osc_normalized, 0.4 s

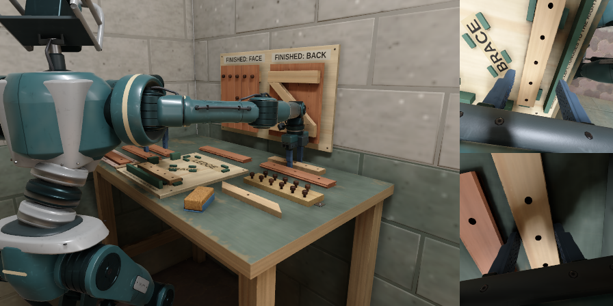R 488 -603 17, 3 -3 -100, 80 -60 5, 50. L 276 -134 115, 1 1 -100, -80 61 0, 61. Base. Camera -670 -587 361, 95 20 -26, 20 -98 -1

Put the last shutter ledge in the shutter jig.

[-0.019, 0.016, -0.005, 0.036, 0.052, 0.001, 0.09, 0.000, 0.000, 0.000, 0.000, 0.000, 0.000, -0.10, 0.000, 0.000, 0.000]
